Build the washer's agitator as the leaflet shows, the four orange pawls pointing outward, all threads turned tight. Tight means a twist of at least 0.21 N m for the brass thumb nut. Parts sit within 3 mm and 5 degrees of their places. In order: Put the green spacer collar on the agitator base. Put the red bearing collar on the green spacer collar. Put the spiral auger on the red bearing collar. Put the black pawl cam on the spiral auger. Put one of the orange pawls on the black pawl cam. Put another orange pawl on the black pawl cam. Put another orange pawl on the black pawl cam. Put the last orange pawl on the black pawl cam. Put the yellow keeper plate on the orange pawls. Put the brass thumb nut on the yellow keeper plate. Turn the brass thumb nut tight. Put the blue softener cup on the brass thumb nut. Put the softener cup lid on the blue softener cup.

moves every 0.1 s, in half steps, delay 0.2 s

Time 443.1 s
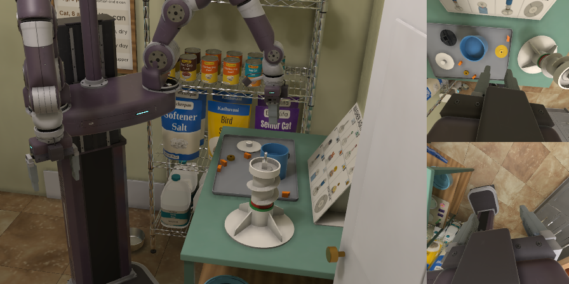C527 R408674531500600499417500445094e397556562 L559674639509600498480500402034e512561642

L522560594502478504500
L522564592502480502500
L522568588502480502500
L520572586502482502500
L520572586502484502500
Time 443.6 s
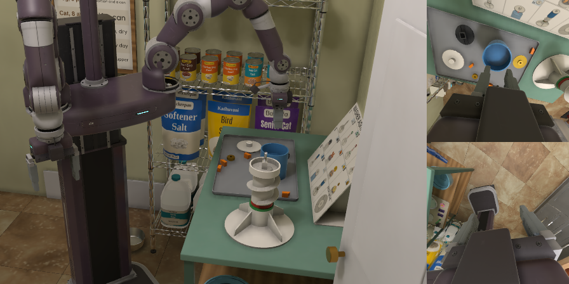C527 R408674531500600499417500445094e397556562 L566690663505600500500500400034e524574655

L520572586502484502500
Re500500502 L520572586500484502500e532576558
L520570584500486502500
L520570580500488502500
L516564570502490500500
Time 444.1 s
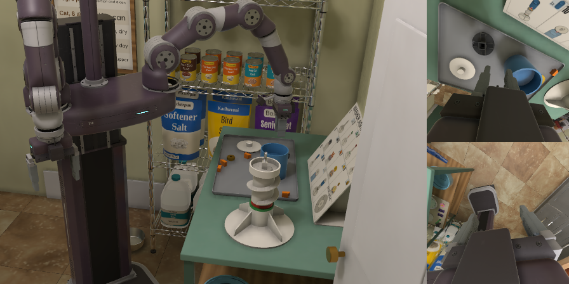C527 R408674531500600499417500445094e397556562 L572709684501600500514499401034e534593670

L512552552502492500500
L506536532
L502526514
L500516506502498498500
L500508502
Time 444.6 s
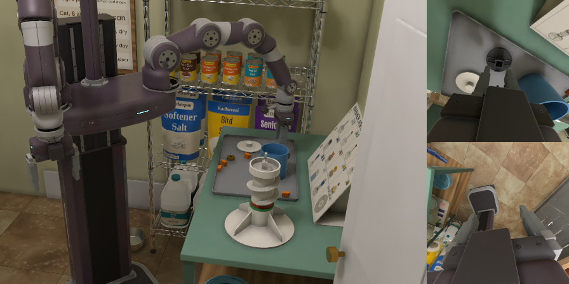C527 R408674531500600499417500445094e397556562 L576722698499600499521500402034e537611679

L498504500
L498500500
hold
hold
hold
hold
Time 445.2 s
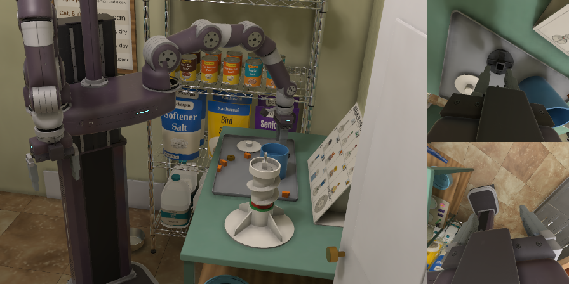C527 R408674531500600499417500445094e397556562 L576725698500600500522500402034e537614680

L498498498
L498498496
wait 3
L498516494
L498534490
L498540492
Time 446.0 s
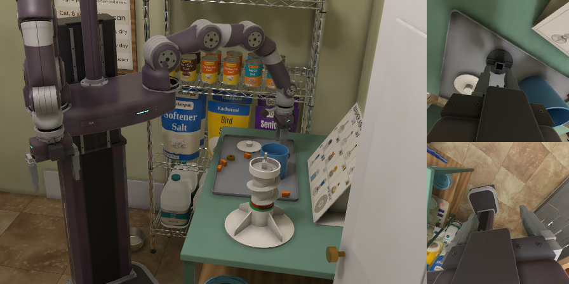C527 R408674531500600499417500445094e397556562 L576725698500600500522500402034e537614680

L500532496
L500522498
L498514498
L498506500
L498504500
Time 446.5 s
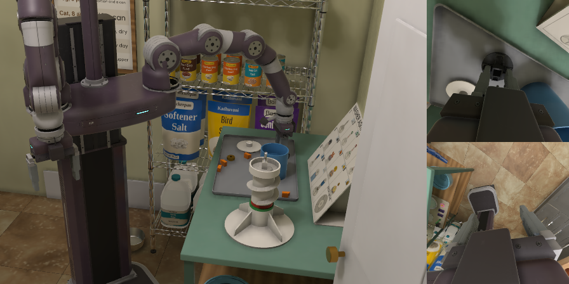C527 R408674531500600499417500445094e397556562 L576734696500600500522500402034e538621679

L498500500
hold
L498498500500502500466
hold
hold
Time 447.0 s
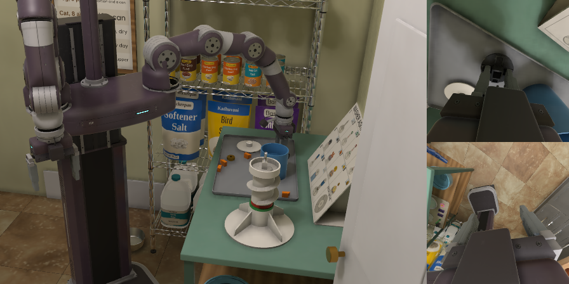C527 R408674531500600499417500445094e397556562 L576735697500600500522500402034e538623679

hold
L498492500
L498470500
L498442498
L498416496
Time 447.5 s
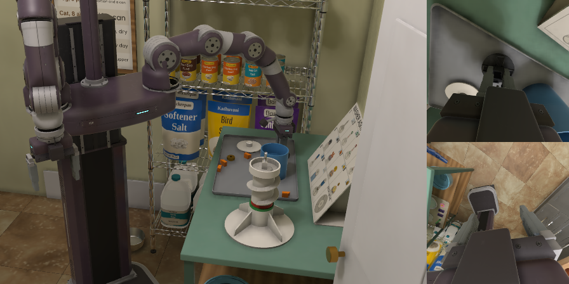C527 R408674531500600499417500445094e397556562 L576734697500600500521500402022e538622679

L496404490
L490404470
L484414446498502502500
L480424426498504502500
L478432414498504502500
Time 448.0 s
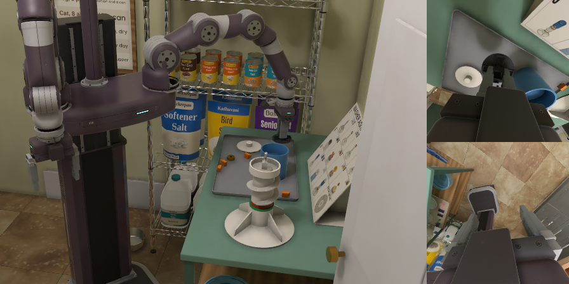C527 R408674531500600499417500445094e397556562 L575713692501600501521500402022e536603676

L476436410500506500500
L474438410498508500500
L474438410498508502500
L474438410498508502500
L476440410498510502500
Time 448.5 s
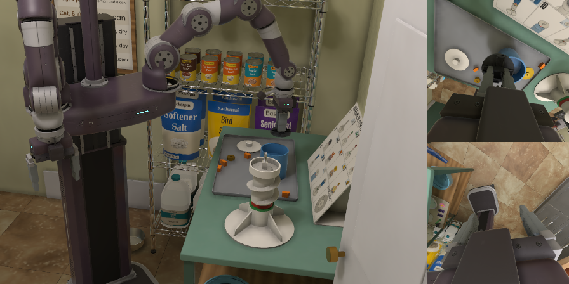C527 R408674531500600499417500445094e397556562 L570696670501600500516500401022e531584663

L474438408498510502500
L474438408500510502500
L474438408500512500500
L474440408498512502500
L474442406498512502500
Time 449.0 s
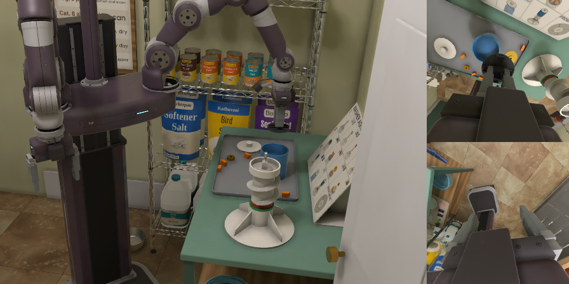C527 R408674531500600499417500445094e397556562 L564681647501600501507501400022e522570648

L474444406498510502500
L474448404498512500500
L472454402498516500500
L470460400498518502500
L472470396498520502500
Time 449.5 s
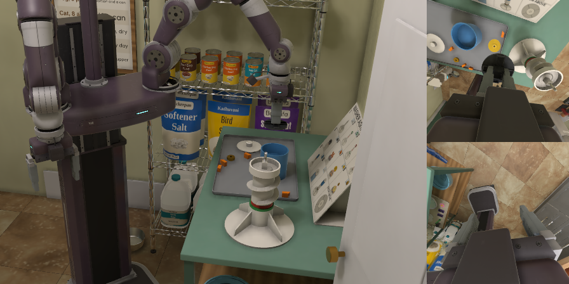C527 R408674531500600499417500445094e397556562 L558667623501600501496501400022e512561636

L472484396498518502500
L474500408498516500500
L478510424498512500500
L486514454498508500500
L492516484
